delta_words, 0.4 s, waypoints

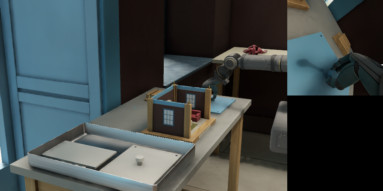R 300 506 1678, 10 98 18, -88 0 47, 19, tips 13 22 104, 18 54 105, 3 54 105. Base. Camera 538, 0 28 96, 100 0 0

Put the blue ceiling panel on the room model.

R up 28 tipaway 1 close 14t501511497i500493498m500497499 B500501500
